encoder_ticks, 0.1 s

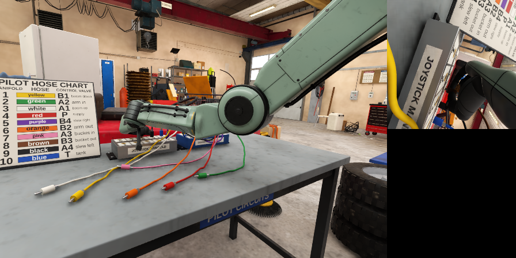R joints -14 39 51 -61 -41 -9, 887 20 926, 41 -83 -38, 89 46 -2, 0, tips 22 43 128, 26 71 131, 8 54 75, -13 52 67. Torso joints 650. Camera 133 435 1100, 71 -68 -18, -69 -73 4
1893,2487,2633,1350,1578,1943,0,22,43,128,26,71,131,8,54,75,-13,52,67,650

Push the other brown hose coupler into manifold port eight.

1896,2483,2609,1301,1606,2018,0,26,62,116,29,49,116,8,54,75,-13,52,67,649
